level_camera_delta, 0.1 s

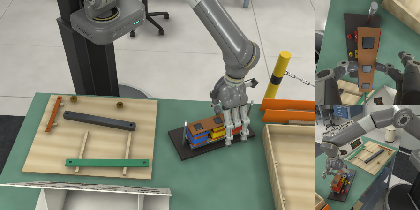R 232 881 718, -5 100 -6, 37 -4 -93, 39, tips 0 -34 158, 30 95 176, 0 28 161, -30 95 176. Base. Camera 1795, 1 75 66, 100 -1 0

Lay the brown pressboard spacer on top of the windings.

R500501500500500500485t500503504i500499501m500496503r500499501 B500500500
